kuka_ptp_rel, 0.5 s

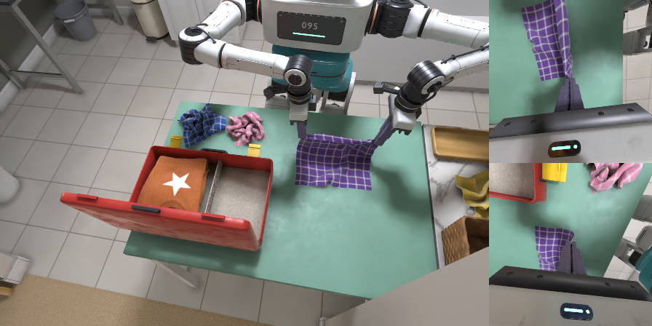R joints 102 12 -92 99 -79 82 -10, 390 42 111, 2 11 -99, -99 -12 -3, 2. L joints 107 74 -97 126 102 -87 -31, 363 277 111, 5 -13 -99, -99 -12 -4, 2. Torso joints 285. Base. Camera 979 109 932, -46 -23 -86, -29 95 -9

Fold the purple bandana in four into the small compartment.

R: PTP_REL {A1 -1.89, A2 -1.52, A3 -1.10, A4 -6.80, A5 -1.21, A6 -0.37, A7 -5.39}
R: GRIP(2.0)
L: PTP_REL {A1 -2.50, A2 -3.94, A3 -0.79, A4 -6.15, A5 -1.82, A6 1.55, A7 -1.67}
L: GRIP(0.0)
